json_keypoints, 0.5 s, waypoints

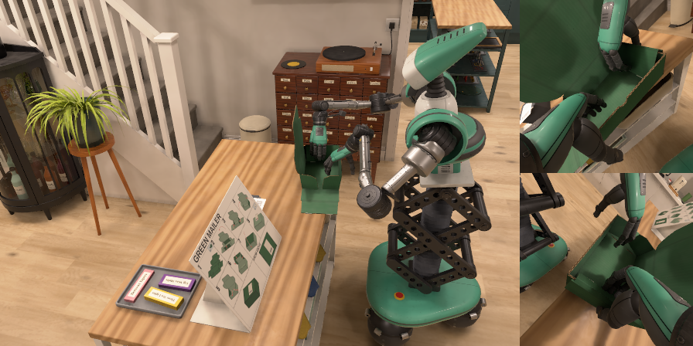R 486 -118 843, 3 -16 -99, -12 98 -17, 30, tips 16 28 124, 21 72 125, 4 74 124, -12 71 121, -27 71 109. L 381 36 858, -10 2 -99, -98 14 10, 87, tips 15 1 124, 21 -101 125, 4 -100 125, -12 -95 122, -28 -96 107. Base. Camera 247 1603 1884, 25 -80 -55, -96 -26 -6
{"right": {"points": [482.4, -97.8, 961.0, 488.6, -142.0, 846.9, 482.6, -93.1, 838.5], "thumb": [15.8, 28.0, 123.5], "index": [21.3, 71.9, 124.7], "middle": [4.3, 74.0, 124.5], "ring": [-12.1, 70.5, 121.0], "little": [-27.2, 70.8, 108.9]}, "left": {"points": [393.6, 33.9, 977.4, 328.7, 43.7, 863.6, 433.8, 28.5, 852.4], "thumb": [14.9, 1.4, 124.4], "index": [21.2, -101.1, 124.5], "middle": [3.5, -99.7, 125.0], "ring": [-12.2, -95.0, 121.5], "little": [-27.8, -96.2, 106.5]}, "base": [0.0, 0.0, 0.000]}

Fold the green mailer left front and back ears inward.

{"right": {"points": [483.6, -99.8, 952.1, 488.1, -139.4, 837.6, 484.0, -104.9, 830.9], "thumb": [18.4, 57.0, 112.4], "index": [20.2, 53.3, 119.8], "middle": [4.8, 62.4, 121.5], "ring": [-12.0, 66.6, 120.2], "little": [-28.0, 71.1, 108.9]}, "left": {"points": [416.0, 122.6, 1038.3, 364.8, 100.7, 925.5, 439.7, 93.4, 918.2], "thumb": [14.9, -12.3, 124.4], "index": [21.1, -82.5, 125.4], "middle": [3.6, -83.5, 125.0], "ring": [-12.1, -81.7, 121.5], "little": [-27.8, -84.0, 108.8]}, "base": [0.1, 0.0, 0.000]}
